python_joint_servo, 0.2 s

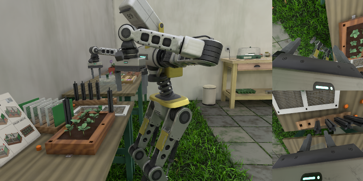R joints 92 102 -83 114 -86 98 -55, 293 -476 226, 0 1 -100, 92 -39 0, 43. L joints 116 79 -96 115 -77 106 -113, 350 361 292, 0 0 -100, 50 -87 0, 110. Torso joints 396. Base. Camera 627 1017 457, -40 -89 -23, -91 42 -5
right.servo_j([1.609, 1.774, -1.448, 1.983, -1.508, 1.715, -0.954])
right.gripper.move(0.043)
left.servo_j([2.017, 1.385, -1.672, 2.005, -1.350, 1.843, -1.974])
left.gripper.move(0.110)
torso.move(0.396)
base.move(0.000, 0.000, 0.000)

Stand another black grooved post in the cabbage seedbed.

right.servo_j([1.601, 1.778, -1.455, 1.980, -1.517, 1.701, -0.960])
